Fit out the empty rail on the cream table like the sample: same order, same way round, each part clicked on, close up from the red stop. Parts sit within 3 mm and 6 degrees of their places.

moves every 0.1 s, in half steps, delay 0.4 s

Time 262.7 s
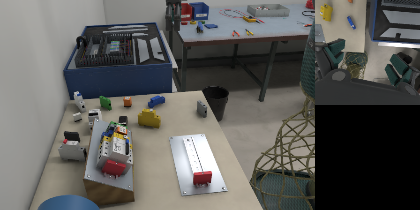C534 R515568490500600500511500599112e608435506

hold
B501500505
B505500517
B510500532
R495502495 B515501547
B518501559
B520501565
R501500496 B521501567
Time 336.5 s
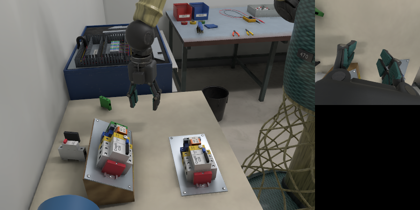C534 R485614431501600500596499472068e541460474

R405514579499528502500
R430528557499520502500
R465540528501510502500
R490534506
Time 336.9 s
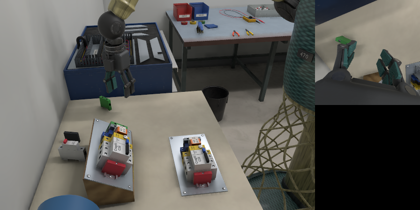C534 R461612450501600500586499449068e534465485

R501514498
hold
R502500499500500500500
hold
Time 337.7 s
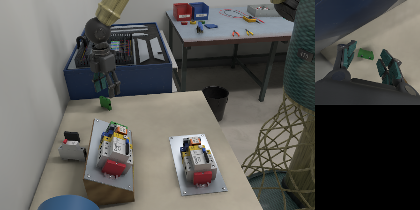C534 R449620460500600500579500439068e526475489

R500534500
R502528499
R502516499500498500472
hold
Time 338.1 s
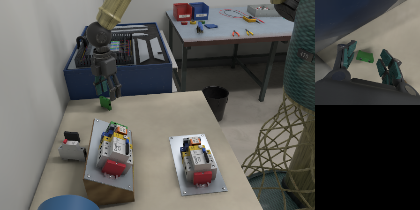C534 R449625461500600500579500439068e523478490

hold
hold
hold
R500500500
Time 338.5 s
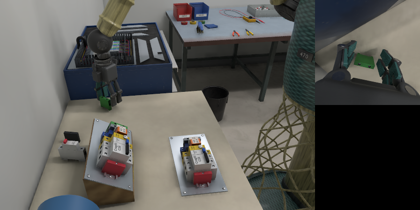C534 R449629461500600500580500440063e522480489

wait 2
R505484495
R516470488500496500500
R543468464500488500500e526464489
R573478441500480500500e530460475
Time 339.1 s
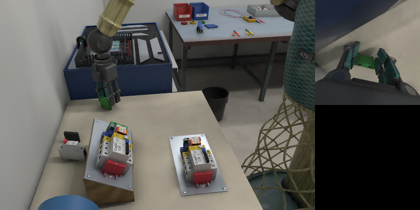C534 R449629461500600500580500440050e522480489

R589484427502474501500e534458462
R597490421500472500500
R599494422501470498500
R599494422501470498500
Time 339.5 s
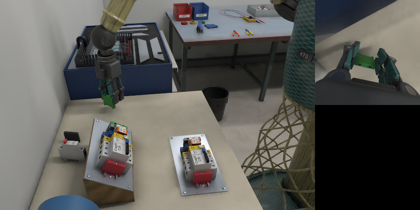C534 R456624456500600499583500445050e525476488

R599494420499470498500e535474458
R601494420499472498500e534476460
R599494422498472499500e536478454
R599494420500470500500e537478448
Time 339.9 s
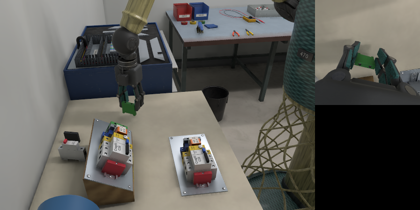C534 R477622439499600500593501464050e533467477

R600494418501470498500
R597496421499472498500
R587500429498474499500
R575506442498478499500
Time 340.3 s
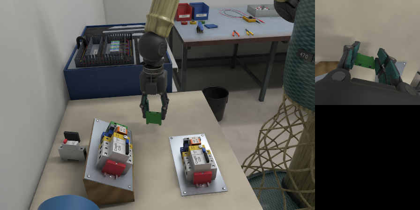C534 R499621422499600500599501485050e542461466

R548514462499486498500
R522520481e494514484
R505516495e489512495
R500506500500500500500e494504500
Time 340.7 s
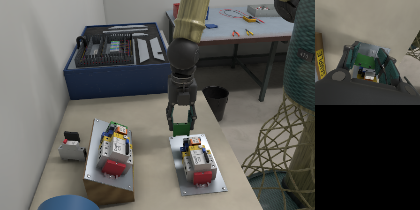C534 R519621405499600500600501506050e551458453

hold
hold
R501508498
R501514496500498500500
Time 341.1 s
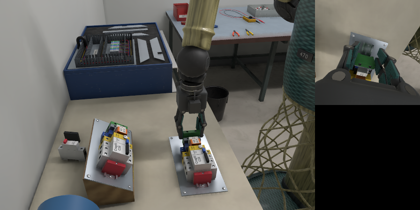C534 R524625402501600500599499511050e552459448

R501516496
R499512498
R500512500
R500514500
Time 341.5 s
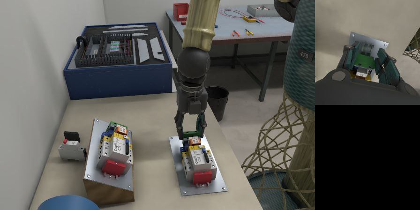C534 R524626401500600500599500511050e552460447

R500516500
R502522501
R502526501
R502528501
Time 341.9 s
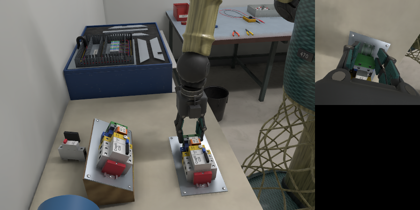C534 R523628401500600500599500512050e551462445

R500530500
hold
hold
R500514500
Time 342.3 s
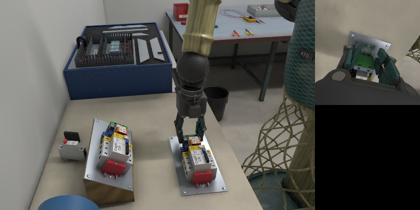C534 R523628401500600498599500512051e550462446

R500502500
R500498500
hold
hold
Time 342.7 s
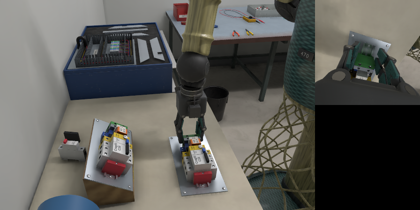C534 R523628401500600498599500512051e549463446

R500498500502500501514
hold
hold
hold
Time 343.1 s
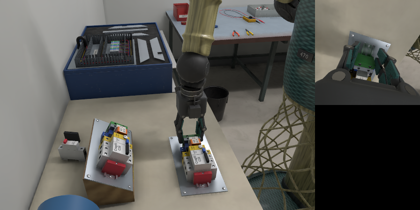C534 R523628401500600499599500512050e550462445

R500488500
R499466502e509478526
R482452505500502500500e505474543
R450450509500504500500e490482549
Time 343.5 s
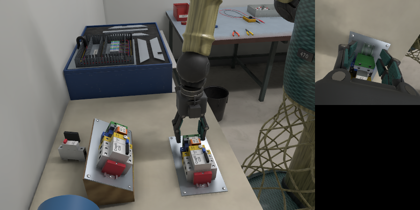C534 R523628401500600500599500512065e551462445

R416456510500508500500e474496555
R385460511500510500500
R371462514500510500500
R369462515500510500500e456524546
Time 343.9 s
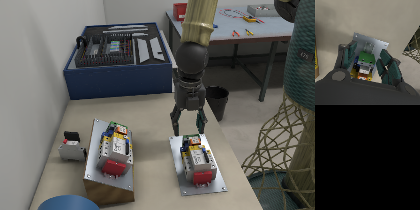C534 R521620402500600500599500511065e552458450

R367464515500510500500e455530541
R367466515500512500500e458534532
R367464515499512502500e460538524
R368464513499510502500e460542518
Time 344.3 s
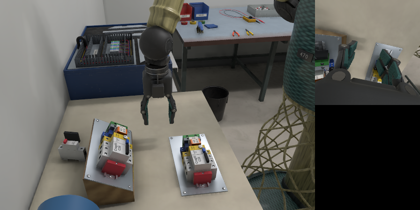C534 R492610405500600500600500503065e542461464

R368466513501510502500e458548509
R365468514501512502500e457556505
R372492512499510502500e453568497
R385528511499508502500e449586488
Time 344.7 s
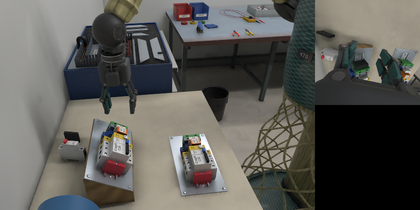C534 R463602408501600500600499494065e533470470

R410568508499508502500e451594482
R445600503e457590482
R473600501e469572483
R492576498e482548484
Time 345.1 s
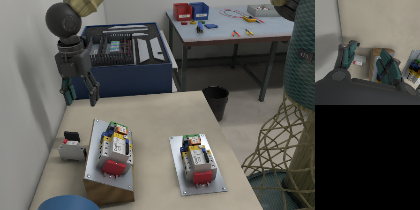C534 R438599411501600500599499487065e525480471

R503544497e491522493
Re497506495
R502504499
hold
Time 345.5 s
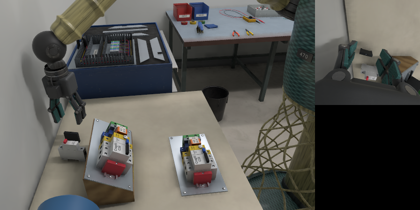C534 R426618412501600500599499484065e515499468

hold
hold
hold
R502498499
hold
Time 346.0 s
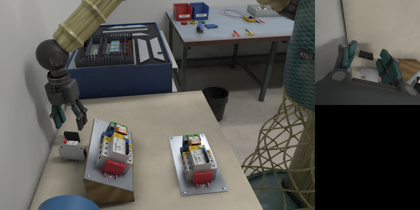C534 R427622412500600500599500485065e514503466

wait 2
R502510501500502500500
R504522501
R504530501
R500532500
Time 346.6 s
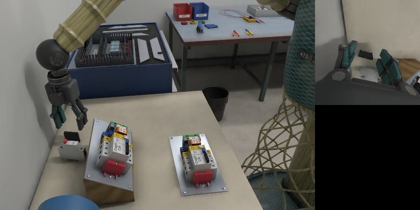C534 R427622412500600500599500485065e515502466

R500528500e492520500
R502520501500500500471e493514502
R502510501e498506501
Re500502500
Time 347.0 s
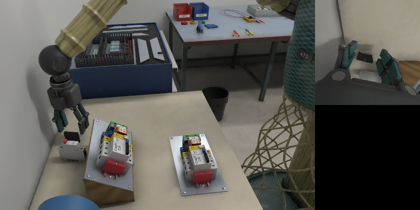C534 R427628412500600499599500484065e514505465

hold
hold
hold
R500500500
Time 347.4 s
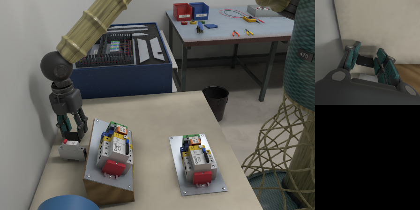C534 R428631412500600499599500484047e513507466

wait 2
R498500501
hold
R500500500
hold
R502496499
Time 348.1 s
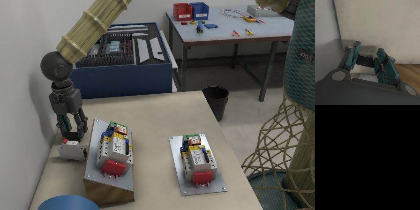C534 R428631412500600499599499484046e513507466

R502476499
R502448499
R507414498e518446511
R517390499500498500500e527426516
R536384498500496500500e536412519
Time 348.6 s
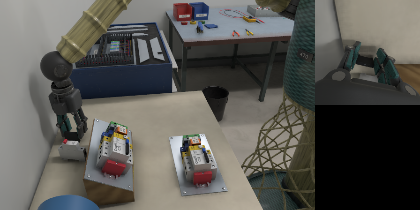C534 R427630412500600499599500484046e513507466

R557396495502496499500e547408519
R583426492502494499500
R607462491501490498500
R621494490501490498500
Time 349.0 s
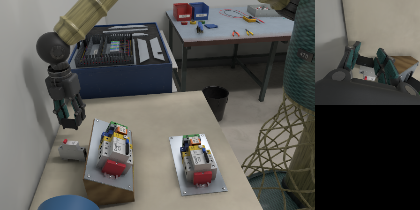C534 R429614412500600499599500484046e517495468

R626514490501490498500e545440502
R627522490501490498500e539450501
R627524490501490498500e541454495
R627522490501490498500
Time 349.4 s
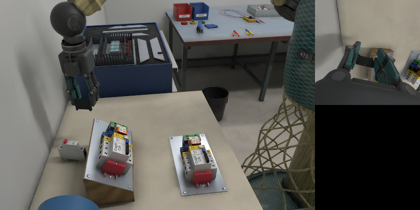C534 R446598411499600500599501490046e528475471

R628522488501490498500
R626522488499490498500e543466479
R626524490499490498500e539472478
R623534491501490498500e536480469
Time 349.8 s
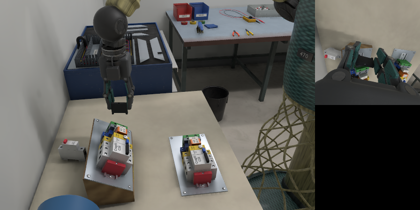C534 R474601409499600500600501497046e538463470

R615544491501490498500
R594564491501492498500
R566576494500494500500
R534568497
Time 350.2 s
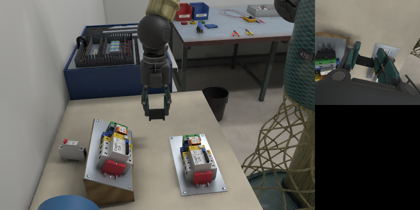C534 R504607406500600500600500505046e551454462

R511546499
R502522501e483516495
Re488506505
hold
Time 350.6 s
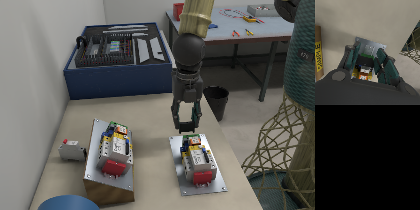C534 R522620405500600500599500511046e553456452

hold
hold
R501506498
R501514496500502500500
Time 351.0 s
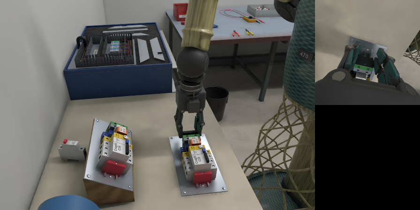C534 R523626405500600500599500511046e551460449

R502516494
R501512496
R500512500
R500514500
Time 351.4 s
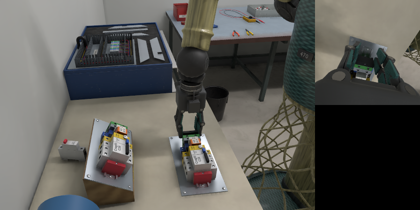C534 R523626405500600500599500511046e550460448

R500516500
R502522501
R502526501
R502528501
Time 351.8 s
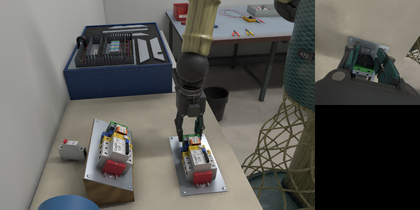C534 R523629404500600500599500510046e550462446

R500530500
hold
hold
R500514500
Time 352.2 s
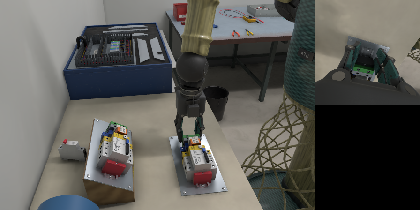C534 R523630404500600498599500510047e548463447

R501502498
R500498500
hold
hold
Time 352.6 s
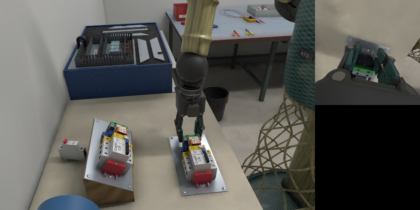C534 R523630404500600498599500510047e548463447

R501498498502500501514
hold
hold
R500500500500500500500
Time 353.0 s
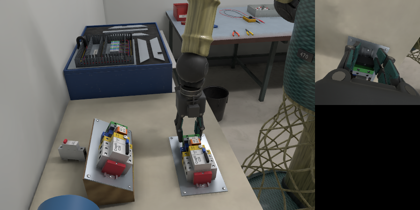C534 R523630404500600499599500510046e550463446

R499488502
R501462504
R503434511
R509412526e532440569
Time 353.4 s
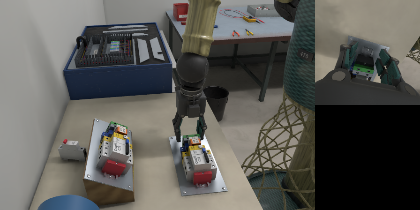C534 R523629404500600500599500510061e550462445

R514406546500500500524
R518410563
R520430562501500498500
R517458549
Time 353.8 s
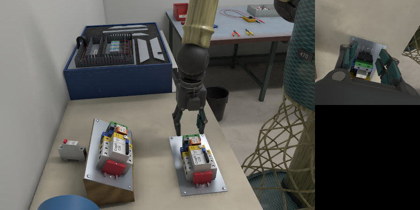C534 R523622405500600500599500510061e553457450

R510484530
hold
hold
hold
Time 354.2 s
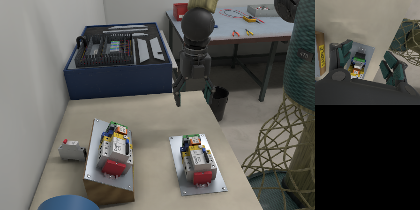C534 R527603416499600499599501510085e563443468

hold
hold
hold
hold
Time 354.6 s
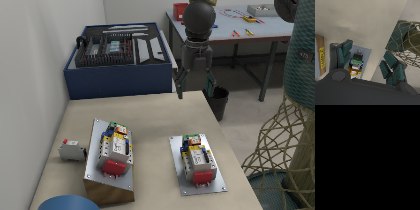C534 R528601420500600500599500510085e565441472

hold
hold
hold
hold
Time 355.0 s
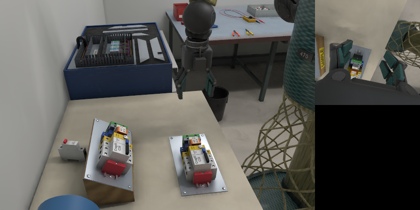C534 R528601420500600500599500510085e564441472

hold
hold
hold
hold
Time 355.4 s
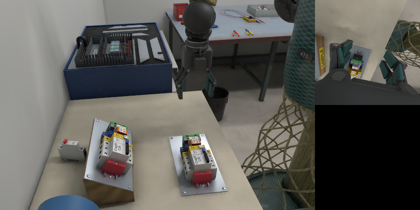C534 R528601420500600500599500510085e564441472

done
